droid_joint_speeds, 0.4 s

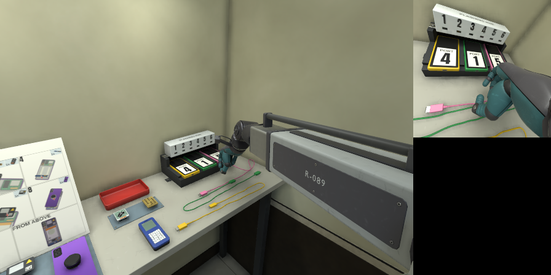R joints 10 83 89 11 -49 9, 716 -59 823, 0 29 -96, 95 -30 -9, 8, tips 17 29 104, 18 67 105, 6 36 86, -9 31 78, -18 32 70. Torso joints 594. Base. Camera 54 288 1253, 86 -37 -36, -40 -92 -1

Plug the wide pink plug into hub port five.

[0.01, -0.05, 0.005, 0.49, -0.13, -0.86, 0.91, 0.000, 0.000, 0.000, 0.000, 0.000, 0.000, 0.000, 0.000, 0.000, 0.000, 0.000, 0.000, 0.000, 0.000, 0.000, 0.000, 0.000, 0.000, 0.000]
